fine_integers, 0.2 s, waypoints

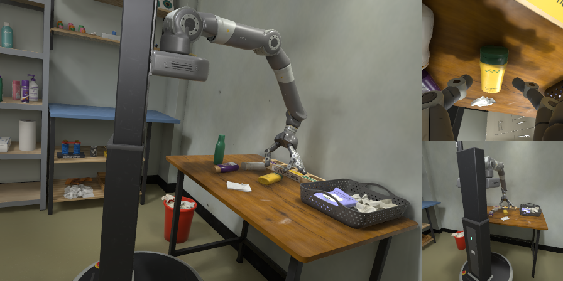R 593 120 825, -33 -26 -91, 62 -78 0, 73, tips 0 -49 175, 30 124 157, 0 47 178, -30 125 157. Base. Camera -46 -1096 1162, 23 95 -19, 97 -21 13
59337,12008,82510,27731,9732,-6137,7338,0,-4927,17538,3034,12447,15691,0,4741,17780,-3034,12457,15709,0,0,0

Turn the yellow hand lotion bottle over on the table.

59327,12020,82533,27732,9724,-6065,7400,0,-4958,17541,3034,12423,15733,0,4745,17781,-3034,12440,15750,2,0,-2
